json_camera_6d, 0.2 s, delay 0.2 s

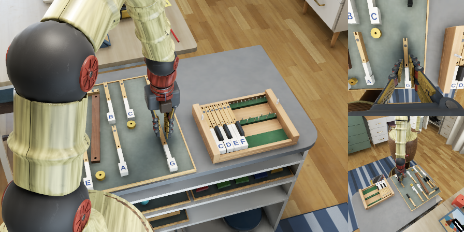R -35 42 1261, -1 67 75, 96 -19 19, 17. Base. Camera 1754, 1 -66 -75
{"arm": {"position": [-0.035, 0.042, 1.261], "rotation": [-0.266, -0.721, 0.640, 0.964, -0.191, 0.185], "gripper": 0.017}, "base": [0.000, 0.000, 0.000]}

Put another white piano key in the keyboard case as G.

{"arm": {"position": [-0.034, 0.045, 1.262], "rotation": [-0.266, -0.721, 0.640, 0.964, -0.191, 0.186], "gripper": 0.017}, "base": [0.000, 0.000, 0.000]}
